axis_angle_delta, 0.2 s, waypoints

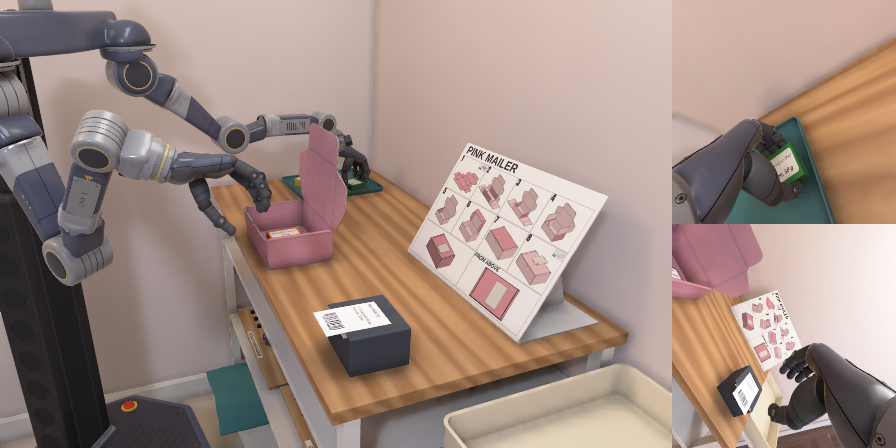R 551 -216 1107, 57 0 -82, 53 76 37, 47, tips 15 16 124, 21 78 126, 4 78 126, -13 78 122, -28 81 109. L 532 685 880, 0 0 -100, -68 -73 1, 50, tips 16 -14 124, 21 -78 125, 4 -79 125, -12 -78 122, -27 -75 109. Base. Camera 895 -950 1419, -23 90 -38, 97 25 0

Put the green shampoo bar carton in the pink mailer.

right position: 0.0 0.0 0.0; rotation: 0.92 -0.38 -0.02 0.1; gripper: 4.7; thumb: 0.0 0.0 0.0; index: 0.0 0.0 0.0; middle: 0.0 0.0 0.0; little: 0.0 0.0 0.0
left position: -0.6 -0.5 3.4; gripper: 3.5; thumb: 0.0 -2.2 -0.4; index: 0.0 1.4 -0.2; middle: 0.0 0.7 -0.1; ring: 0.0 0.4 0.0; little: 0.0 0.1 0.0
base: 0.0 0.0 0.0
